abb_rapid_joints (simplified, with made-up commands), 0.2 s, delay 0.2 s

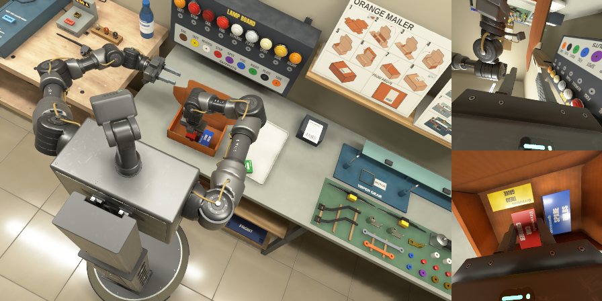R joints 91 1 -117 93 -64 -12 1, 506 -27 50, 18 1 -98, 3 -100 0, 41. L joints 57 42 -64 84 -27 46 54, 590 118 251, 3 -100 0, 100 3 1, 40. Torso joints 762. Base. Camera -244 -242 1369, 48 3 -88, 38 -91 18
T_ROB_R: MoveAbsJ [90.6,0.6,-116.6,93.4,-63.5,-11.5,1.0], v10, fine, tool0;
T_ROB_R: g_MoveTo 40.9;
T_ROB_L: MoveAbsJ [57.5,41.9,-64.0,83.5,-27.3,46.0,53.8], v10, fine, tool0;
T_ROB_L: g_MoveTo 40.5;
Set_torso [761.7];
Set_base [0.0,0.0,0.0];

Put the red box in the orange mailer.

T_ROB_R: MoveAbsJ [88.1,0.2,-117.9,91.3,-61.9,-13.2,-0.6], v50, fine, tool0;
T_ROB_R: g_MoveTo 37.3;
T_ROB_L: MoveAbsJ [57.5,41.9,-64.0,83.6,-27.3,45.9,53.8], v10, fine, tool0;
Set_base [-0.1,0.0,0.0];
